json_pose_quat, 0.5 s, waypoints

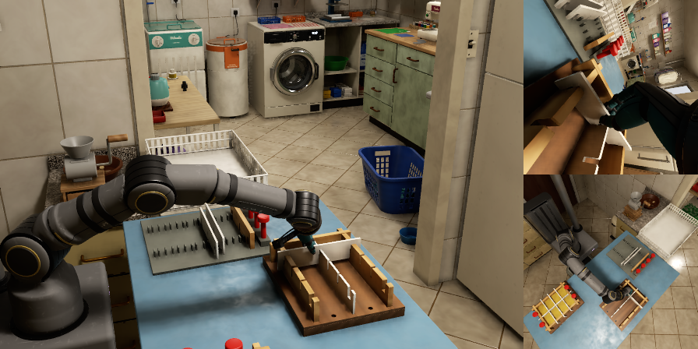R 641 46 80, 37 6 -93, 11 99 10, 1, tips 13 31 105, 21 43 106, 5 46 105. Base. Camera 190 -1015 752, 28 88 -39, 95 -31 -2
{"arm": {"position": [0.641, 0.046, 0.080], "rotation": [0.189, 0.062, 0.979, 0.041], "gripper": 0.001, "thumb": [0.013, 0.031, 0.105], "index": [0.021, 0.043, 0.106], "middle": [0.005, 0.046, 0.105]}, "base": [0.000, 0.000, 0.000]}

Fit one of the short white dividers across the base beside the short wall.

{"arm": {"position": [0.641, 0.046, 0.067], "rotation": [0.190, 0.062, 0.979, 0.040], "gripper": 0.000, "thumb": [0.013, 0.033, 0.104], "index": [0.020, 0.041, 0.105], "middle": [0.005, 0.044, 0.105]}}
